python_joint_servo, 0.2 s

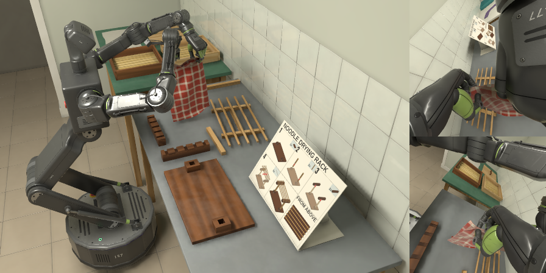R joints 103 33 -62 92 112 -87 -10, 428 -57 329, 0 0 -100, 19 98 0, 0, tips 18 41 105, 19 55 107, 7 45 63, -10 43 56, -22 42 51. L joints 112 5 -79 50 108 -77 -13, 563 -61 335, 1 0 -100, -46 89 -1, 0, tips 18 -39 106, 19 -54 108, 7 -45 63, -10 -43 56, -22 -42 51. Torso joints 329. Base. Camera 61 -1750 1166, 24 77 -59, 95 -32 -3
right.servo_j([1.802, 0.571, -1.088, 1.611, 1.956, -1.525, -0.174])
right.gripper.move(0.000)
right.move_thumb(0.018, 0.041, 0.105)
right.move_index(0.019, 0.055, 0.107)
right.move_middle(0.007, 0.045, 0.063)
right.move_ring(-0.010, 0.043, 0.056)
right.move_little(-0.022, 0.042, 0.051)
left.servo_j([1.956, 0.090, -1.377, 0.868, 1.881, -1.348, -0.233])
left.gripper.move(0.000)
left.move_thumb(0.018, -0.039, 0.106)
left.move_index(0.019, -0.054, 0.108)
left.move_middle(0.007, -0.045, 0.063)
left.move_ring(-0.010, -0.043, 0.056)
left.move_little(-0.022, -0.042, 0.051)
torso.move(0.329)
base.move(0.000, 0.000, 0.000)

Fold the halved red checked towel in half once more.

right.servo_j([1.797, 0.639, -1.057, 1.605, 1.987, -1.583, -0.224])
right.move_thumb(0.019, 0.045, 0.103)
right.move_index(0.020, 0.050, 0.104)
right.move_little(-0.021, 0.042, 0.051)
left.servo_j([1.972, -0.028, -1.364, 0.735, 1.867, -1.353, -0.246])
left.move_thumb(0.019, -0.047, 0.102)
left.move_index(0.020, -0.047, 0.104)
left.move_ring(-0.010, -0.044, 0.056)
